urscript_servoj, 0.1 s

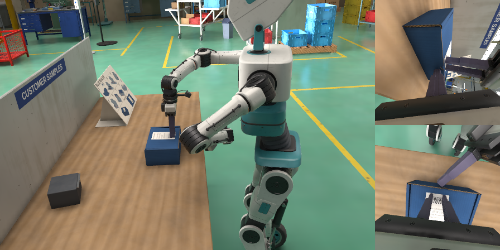R joints 91 0 -99 75 93 -81 61, 467 58 95, 2 1 -100, -23 97 0, 30. L joints 63 38 -126 130 -38 -80 31, 415 54 69, 87 -39 -31, 37 9 93, 0. Torso joints 388. Base. Camera 17 1421 820, 24 -87 -43, -97 -24 -6
servoj([1.5958, 0.0067, -1.7332, 1.3010, 1.6207, -1.4070, 1.0631]) # right
rq_move(196) # right
servoj([1.1017, 0.6608, -2.1959, 2.2670, -0.6611, -1.3922, 0.5447]) # left
rq_move(255) # left
set_torso([0.388])
set_base([0.000, 0.000, 0.0000])

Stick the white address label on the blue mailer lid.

servoj([1.5897, 0.0087, -1.7333, 1.3038, 1.6309, -1.4129, 1.0647]) # right
servoj([1.1059, 0.6604, -2.1916, 2.2645, -0.6519, -1.3895, 0.5441]) # left
